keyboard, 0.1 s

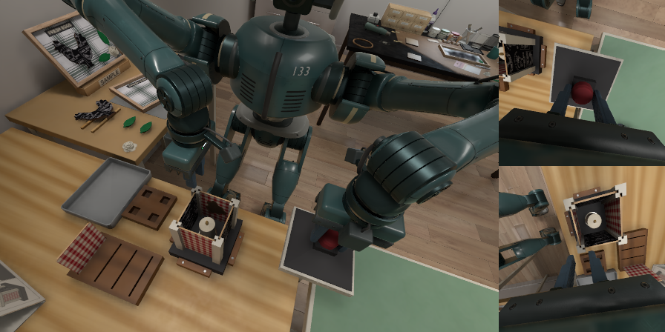R -70 401 284, -1 100 0, -32 0 -95, 26. L 186 376 148, -1 100 0, 95 1 -32, 39. Base. Camera 610, 9 78 62, 99 -11 0

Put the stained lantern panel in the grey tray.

R> d12 f7 s4 L> d3 s1 x10
